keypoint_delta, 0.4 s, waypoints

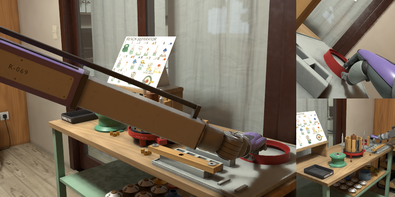R 345 420 1072, 39 81 44, 52 -59 62, 2, tips 14 39 122, 23 57 122, 5 55 123, -8 29 63, -17 31 57. Base. Camera 456, 0 20 98, 100 2 0

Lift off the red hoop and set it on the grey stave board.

R500499500499503498503498504t500499500i500501500m500501500r500501500l501500500
